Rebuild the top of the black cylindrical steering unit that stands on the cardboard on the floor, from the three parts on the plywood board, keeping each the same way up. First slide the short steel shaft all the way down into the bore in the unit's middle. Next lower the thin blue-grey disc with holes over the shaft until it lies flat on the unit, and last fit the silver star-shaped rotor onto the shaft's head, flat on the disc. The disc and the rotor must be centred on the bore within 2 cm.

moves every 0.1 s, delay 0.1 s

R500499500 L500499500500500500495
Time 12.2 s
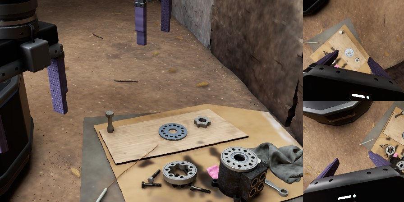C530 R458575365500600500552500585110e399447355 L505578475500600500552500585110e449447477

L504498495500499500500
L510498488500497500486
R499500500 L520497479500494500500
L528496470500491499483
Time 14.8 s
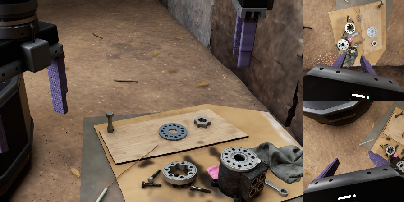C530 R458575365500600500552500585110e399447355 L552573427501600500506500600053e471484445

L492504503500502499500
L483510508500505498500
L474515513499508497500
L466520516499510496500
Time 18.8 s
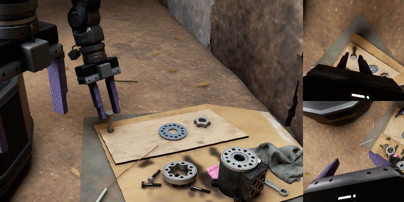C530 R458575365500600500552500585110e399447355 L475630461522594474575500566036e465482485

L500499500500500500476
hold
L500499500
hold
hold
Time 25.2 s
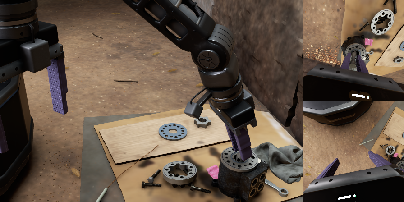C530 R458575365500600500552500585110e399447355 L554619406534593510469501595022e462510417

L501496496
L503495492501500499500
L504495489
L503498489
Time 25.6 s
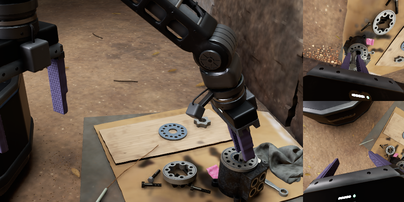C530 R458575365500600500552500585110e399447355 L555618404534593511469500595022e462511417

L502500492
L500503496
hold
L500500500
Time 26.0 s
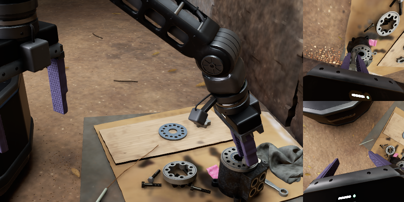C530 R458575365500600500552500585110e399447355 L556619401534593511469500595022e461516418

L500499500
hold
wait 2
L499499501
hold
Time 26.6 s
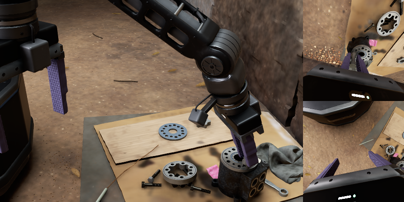C530 R458575365500600500552500585110e399447355 L556619401535593511469500595022e461516418

hold
hold
L499500501500500500514
hold
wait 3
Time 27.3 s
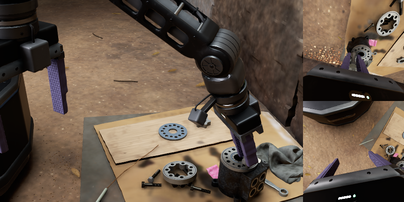C530 R458575365500600500552500585110e399447355 L556619401534593511469500595032e461516418

hold
L500494499
L499486499500499501500
L499481500
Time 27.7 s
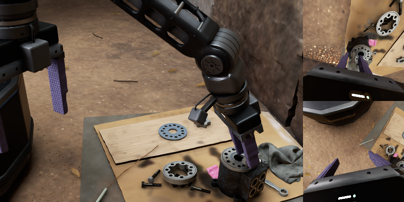C530 R458575365500600500552500585110e399447355 L556617401534593511469500595036e462514417

L498479500499499501500
L498483500499499501500
L499490500500500501500
L499496501
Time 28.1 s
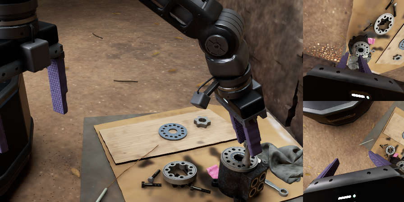C530 R458575365500600500552500585110e399447355 L555611401533594511468500595036e462507415

hold
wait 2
L500499501500500500476
hold
hold
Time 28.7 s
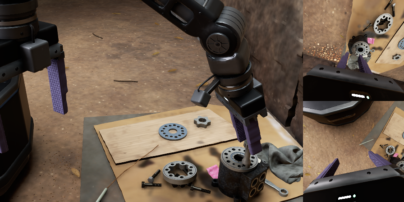C530 R458575365500600500552500585110e399447355 L555610401532594511468500595036e462506416

hold
hold
hold
L499497501
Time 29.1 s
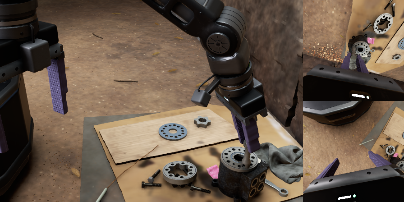C530 R458575365500600500552500585110e399447355 L555610401532594511468500595022e462506416

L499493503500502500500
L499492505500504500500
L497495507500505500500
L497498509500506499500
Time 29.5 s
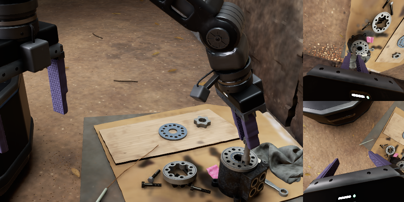C530 R458575365500600500552500585110e399447355 L555609402532594510471500596022e462503415

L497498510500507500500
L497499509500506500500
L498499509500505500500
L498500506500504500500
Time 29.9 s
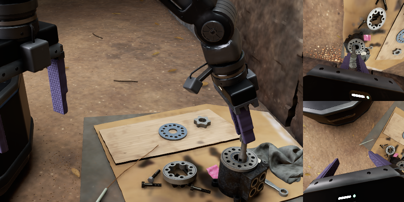C530 R458575365500600500552500585110e399447355 L554608406534594507480500598023e463496416

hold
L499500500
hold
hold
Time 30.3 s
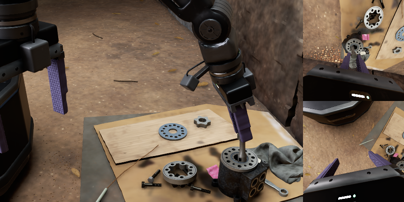C530 R458575365500600500552500585110e399447355 L553609408534594506483500599024e463495418

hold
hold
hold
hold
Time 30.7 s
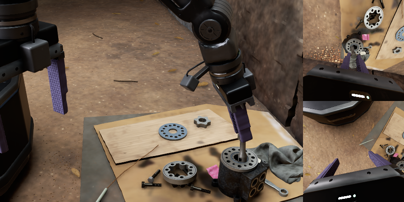C530 R458575365500600500552500585110e399447355 L553609408534594506483500599019e463495418

L500500497500500500513
L501499495
L501499494
L500499495
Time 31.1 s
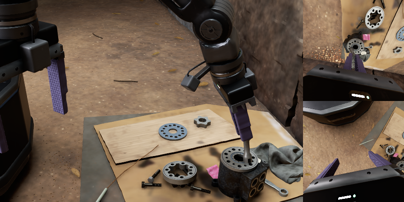C530 R458575365500600500552500585110e399447355 L554608407534594506483500599016e463495417

L501499495
L501498496
L500499497
L500499497
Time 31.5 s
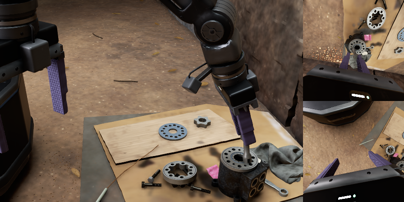C530 R458575365500600500552500585110e399447355 L554608405534594506483500599027e463496416

L500499499
hold
hold
L501499499
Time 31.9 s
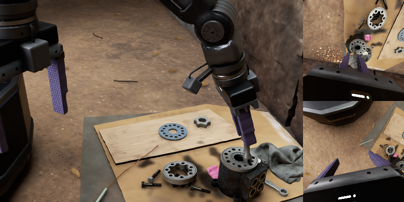C530 R458575365500600500552500585110e399447355 L554608404534594506483500599027e463497416

L501499497
L501499496
L501499496
L502499497
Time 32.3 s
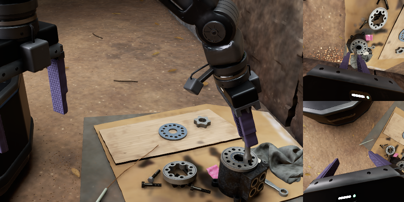C530 R458575365500600500552500585110e399447355 L555608403534594506483500599027e462498416

L501498497
L501496497
L501495498
L501496499
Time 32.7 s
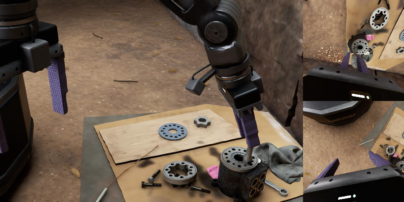C530 R458575365500600500552500585110e399447355 L555607402534594506483500599027e462499416

hold
hold
hold
L501499503500500500515
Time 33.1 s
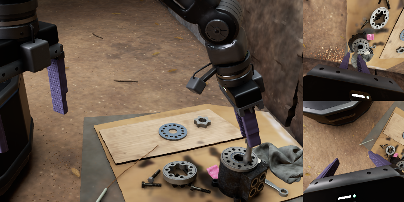C530 R458575365500600500552500585110e399447355 L556607401534594506483500599027e462499416

L502499505500501500500
L503499506
L503500505
L501505504
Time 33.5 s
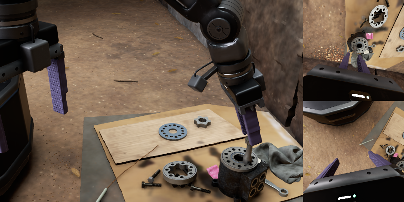C530 R458575365500600500552500585110e399447355 L557607403534594505484500599033e463499417

L500510501
L500508500
hold
L500499501500500500500
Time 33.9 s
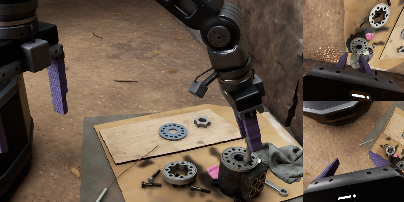C530 R458575365500600500552500585110e399447355 L557610404534594505484500599042e464502418

L500499500
hold
hold
L499499500500500500470
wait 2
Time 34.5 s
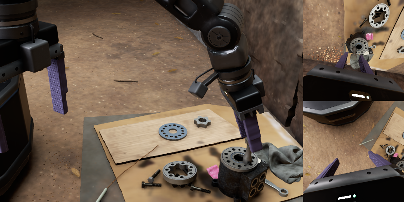C530 R458575365500600500552500585110e399447355 L557610404533594506484500599042e464503419

L500498500
hold
hold
hold
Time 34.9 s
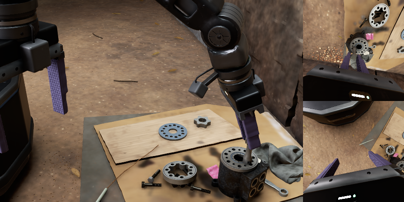C530 R458575365500600500552500585110e399447355 L557610404533594505484500599023e464503419

hold
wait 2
L500494501500502500500
L499491501500504500500
L499492501500509500500
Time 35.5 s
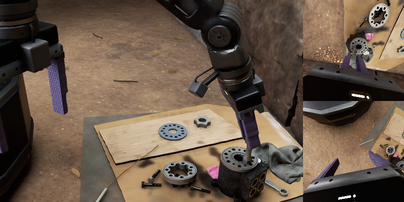C530 R458575365500600500552500585110e399447355 L557610404533594505485500599022e464502419

L498496501500514500500
L498498502500516500500
L498499502500517500500
L498499502500518500500
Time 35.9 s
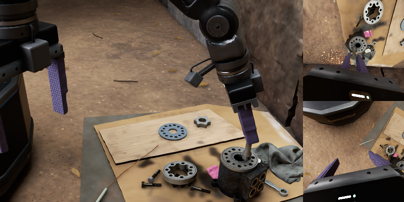C530 R458575365500600500552500585110e399447355 L556608405534594498507500600022e466495423

L498499502500518500500
L497499502499518500500
L498498502499518500500
L497498502500518500500
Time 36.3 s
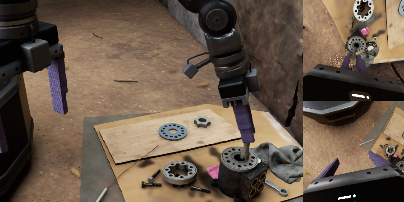C530 R458575365500600500552500585110e399447355 L556608405532594490531500595022e468493429

L497499502500518500500
L498499502500518500500
L498498503500518500500
L497498502499517500500
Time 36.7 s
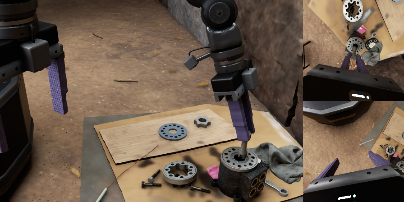C530 R458575365500600500552500585110e399447355 L555608406528594481556500583022e471493437

L497499502499516500500
L498499502500512500500
L499499501500507500500
L499499500500503500500
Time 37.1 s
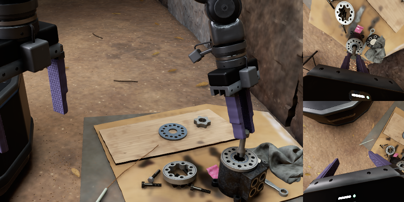C530 R458575365500600500552500585110e399447355 L554608407523594475574500568022e472495443

L499500500
L499500500
hold
hold
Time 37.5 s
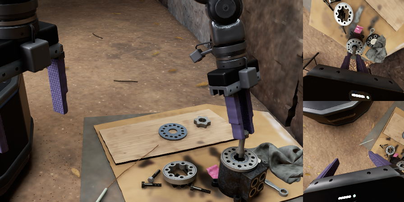C530 R458575365500600500552500585110e399447355 L553609407522594474575500566022e472495444

L500503500
L500508500
L499513500
L500515500
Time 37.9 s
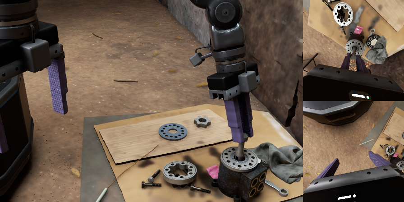C530 R458575365500600500552500585110e399447355 L554611407522594474575500566022e472498444

L500517500
L500516500
L499512500
L499507500
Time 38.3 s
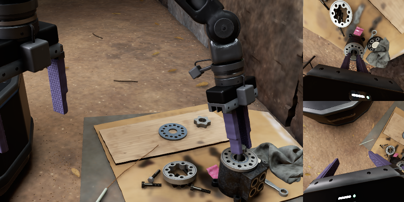C530 R458575365500600500552500585110e399447355 L553619407522594474575501566022e472506443

L500505500
L500505500
hold
hold
